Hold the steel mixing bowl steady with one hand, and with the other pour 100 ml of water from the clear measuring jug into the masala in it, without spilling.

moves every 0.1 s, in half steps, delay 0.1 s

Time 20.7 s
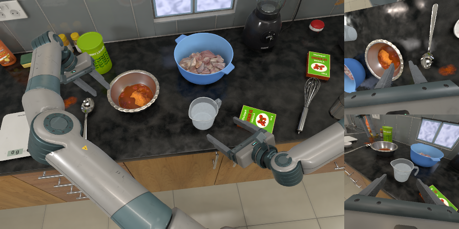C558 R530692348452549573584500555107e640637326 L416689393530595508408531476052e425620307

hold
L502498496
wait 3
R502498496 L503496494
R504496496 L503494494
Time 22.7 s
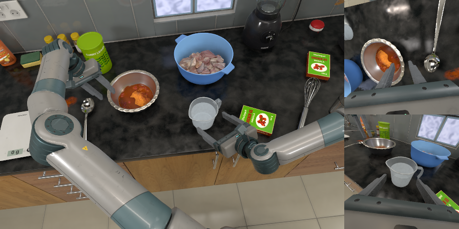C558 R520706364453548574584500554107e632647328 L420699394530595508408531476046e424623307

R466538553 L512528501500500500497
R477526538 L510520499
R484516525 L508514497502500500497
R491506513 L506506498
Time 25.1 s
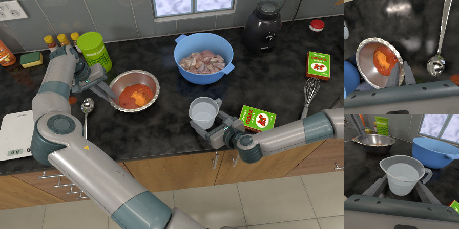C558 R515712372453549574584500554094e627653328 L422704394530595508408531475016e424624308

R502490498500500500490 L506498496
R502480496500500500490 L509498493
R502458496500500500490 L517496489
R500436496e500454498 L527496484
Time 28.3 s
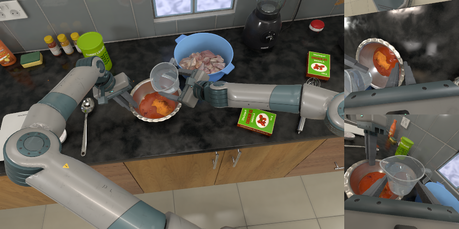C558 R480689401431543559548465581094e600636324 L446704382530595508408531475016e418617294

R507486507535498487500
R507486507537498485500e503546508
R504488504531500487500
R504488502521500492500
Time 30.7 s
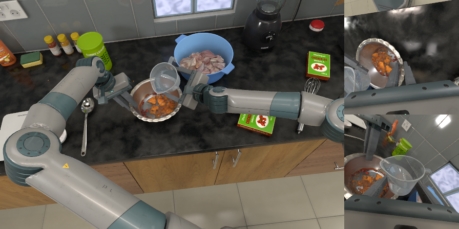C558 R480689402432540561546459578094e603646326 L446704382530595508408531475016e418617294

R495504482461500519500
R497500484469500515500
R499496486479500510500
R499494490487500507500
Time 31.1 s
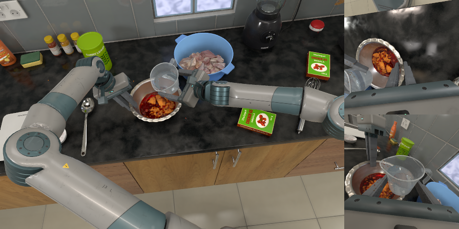C558 R479690400429544555549475584094e603641326 L446704382530595508408531475016e418617294

R501494492
hold
hold
hold
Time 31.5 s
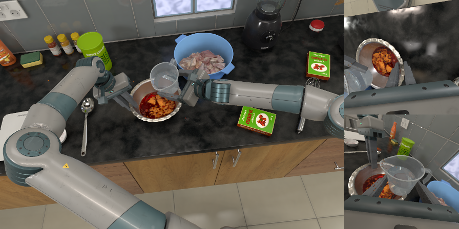C558 R479690400428545553549479584094e603641325 L446704382530595507408531475016e418617294

hold
hold
R503496494
R503496492
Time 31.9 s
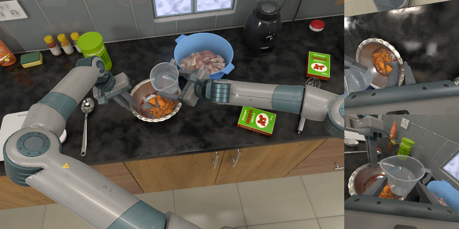C558 R479690400428545553549479584094e603641325 L446704382530595508408531475016e418617294

hold
hold
hold
hold
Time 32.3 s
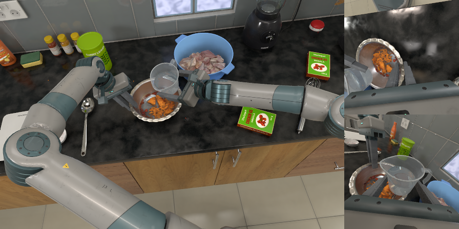C558 R479690399428545553549479584094e603641326 L446704382530595508408531475016e418617294

R509492491
R519488484498502502500
R536480469498504502500
R552474455496506502500 L502496496502500500503
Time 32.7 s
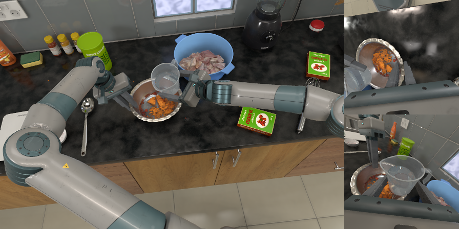C558 R482688397429545554551480584094e606641326 L446704382530595508408531475019e418617294

R569470440492510505500e585494509
R583470431489516507500 L502496496500500500505
R588476424485524509500
R590484424483530509500 L502496496500500502517
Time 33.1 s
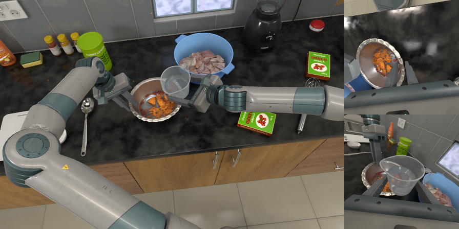C558 R495685387433546558559487580094e621641328 L446704382530595508408531475038e418618294

R588498426483534511500e566528503
R583514433483536511500
R577536439487538511500
R568556448491538509500
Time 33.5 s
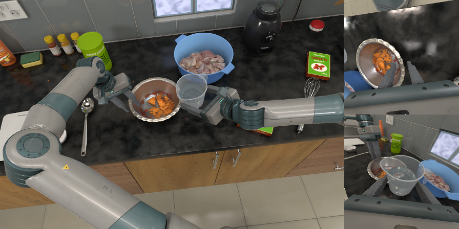C558 R506687378441548565572496569094e631647328 L446704382530595508408531475041e418618294

R557574459495536506500e502574502 L500492496e501502508
R544586468498528502500e492574501 L498482496e502494504
R528586480500520500500e488570499 L494466495e504488500
R517582487e490566497 L489448493e504484496
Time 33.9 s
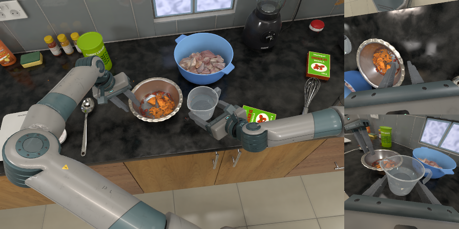C558 R514701372452548573583499555094e631658328 L445701381530595508408531475041e418617293

R509568493500506500500e494554497 L485430493e505480492
R506554496e496544496 L485418491e507474493
R504538496e496534496 L485412493
R502524496e500520498 L487414493
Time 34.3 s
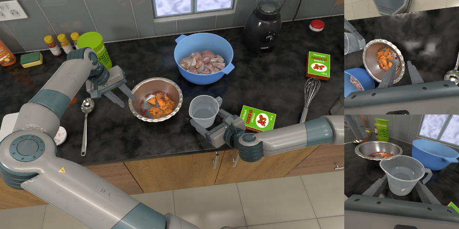C558 R515710372453549574584499554094e631666328 L442689381530595508408531475041e419613291

L492436495
L496462494
hold
R502498498
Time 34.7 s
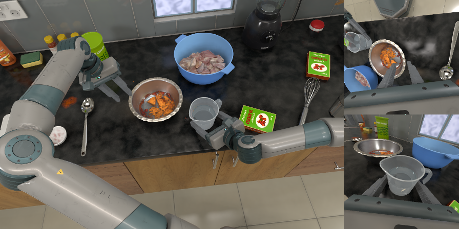C558 R515711372453549574584499554094e631667328 L441683381530595508408531475041e419610290

hold
hold
R502500498500500500513 L500482496
R502498498 L498466494
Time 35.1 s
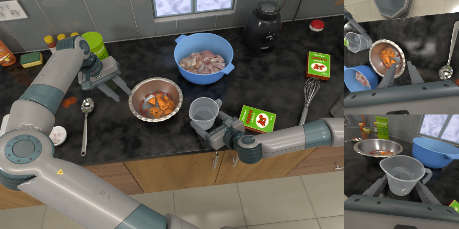C558 R515712372453549574584499554107e631667328 L441683380530595508408531475041e419610290

R505494492 L498462494
R511488483 L498468494
R519478468 L500480496
R528466455
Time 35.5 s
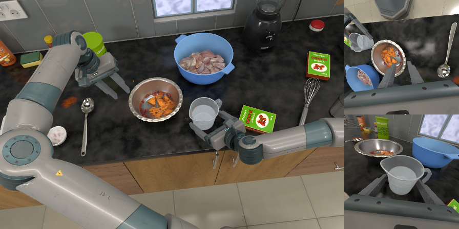C558 R516710370453549574584499554107e632667327 L440678380530595508408531475041e420608289

R537452443
R543440434e532460501
R543432432e532454501
R541428432e524450500
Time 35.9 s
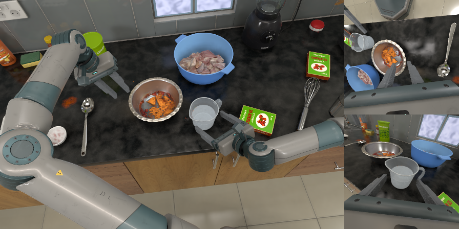C558 R522702361453548574584499554107e637662328 L441677380530595508408531475041e420608289

R537428441e522448500
R532432449e518452501
R525446462e514462499
R518458474e510470499
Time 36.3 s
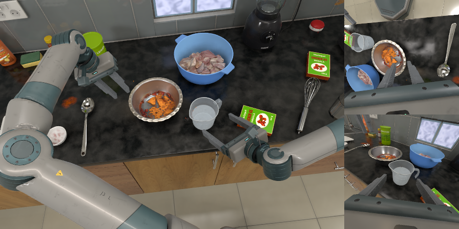C558 R527691352453548574584499554107e640654327 L440677380530595508408531475041e420608289

L502496498
R505488492
hold
R502496496
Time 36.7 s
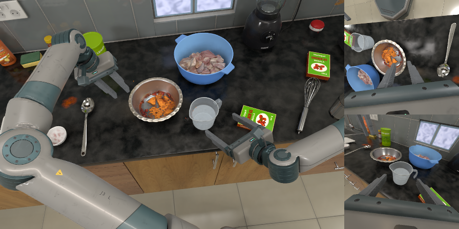C558 R528689351453549574584499554107e640652327 L441677380529595508408531475041e420608289

hold
hold
hold
hold
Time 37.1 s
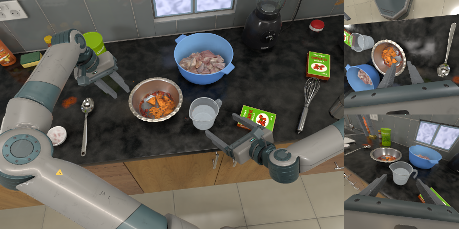C558 R528689351453549574584499554107e640652327 L440677380529595508408531475041e420608289

R500498500
hold
hold
hold
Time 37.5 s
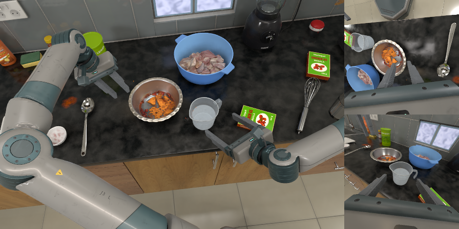C558 R528689351453549574584499554107e640652327 L440677380530595508408531475041e420608289

R502498498
hold
hold
hold
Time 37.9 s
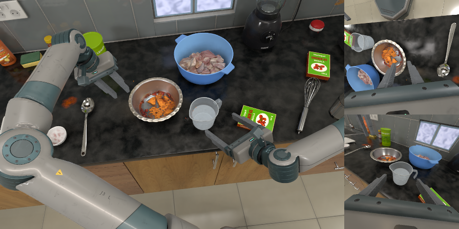C558 R528689351453549574584499554107e640652327 L440677380530595508408531475041e420608289

hold
hold
hold
hold
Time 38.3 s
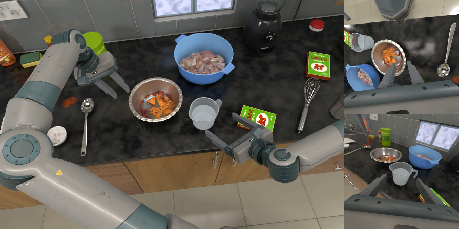C558 R528689351453549574584499554107e640652327 L440677380530595508408531475041e420608289

hold
hold
hold
hold
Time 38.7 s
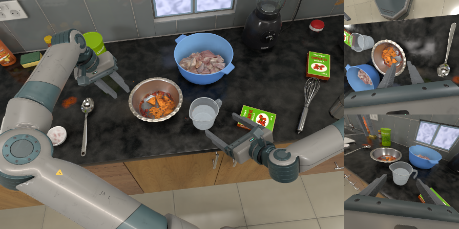C558 R528689351453549574584499554107e640652327 L440677380530595508408531475041e420608289

hold
hold
hold
hold
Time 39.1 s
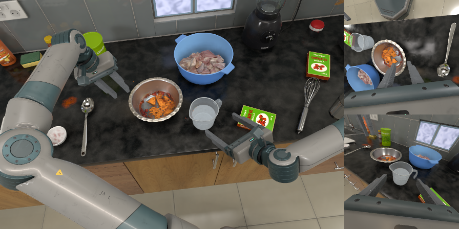C558 R528689351453549574584499554107e640652327 L440677380530595508408531475041e420608289

done
